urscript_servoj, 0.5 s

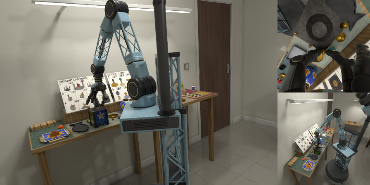R joints 48 15 5 130 1 32 -24, 413 -331 154, 6 -2 -100, 94 -34 6, 13, tips 0 -20 176, 30 107 171, 0 17 178, -30 103 172. Torso joints 521. Base. Camera 20 1085 502, 5 -98 -20, -100 -4 -9
servoj([0.8431, 0.2576, 0.0819, 2.2752, 0.0140, 0.5528, -0.4245])
rq_move(233)
set_thumb([0.000, -0.020, 0.176])
set_index([0.030, 0.107, 0.171])
set_middle([0.000, 0.017, 0.178])
set_ring([-0.030, 0.103, 0.172])
set_torso([0.521])
set_base([0.000, 0.000, 0.0000])

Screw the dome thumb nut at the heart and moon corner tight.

servoj([0.6460, 0.2840, -0.1196, 2.2400, 0.0549, 0.6132, 0.3665])
rq_move(255)
set_thumb([0.000, -0.015, 0.174])
set_index([0.030, 0.106, 0.171])
set_middle([0.000, 0.011, 0.176])
